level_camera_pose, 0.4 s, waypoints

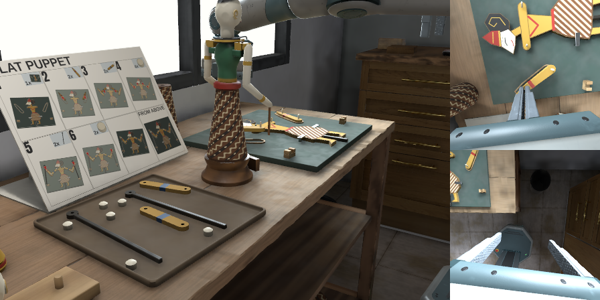R 655 80 1450, 0 100 0, 66 0 76, 128. L 5 294 1156, 0 100 0, 85 0 -53, 4. Base. Camera 365, 0 31 95, 100 0 0
R664520612500600500566500576128 L501573539500600500585500447004 B500500500

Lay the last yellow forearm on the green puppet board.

L501576539500600500584500445000
